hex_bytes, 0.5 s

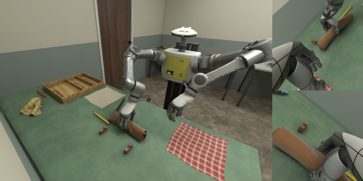R -31 555 548, 0 100 0, -60 0 -80, 35, tips 15 27 134, 26 78 136, 6 78 136, -12 78 132. L 232 466 536, 0 100 0, 88 0 47, 32, tips 15 -27 134, 25 -75 135, 6 -75 136, -11 -75 132. Base. Camera 1410, 1 50 87, 100 -3 0

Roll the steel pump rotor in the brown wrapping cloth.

7E17CE67F800800800FFF8008008007F57F08058047F38018008008008058087F9800800800B1D800800800800800800800800800800800800800800800
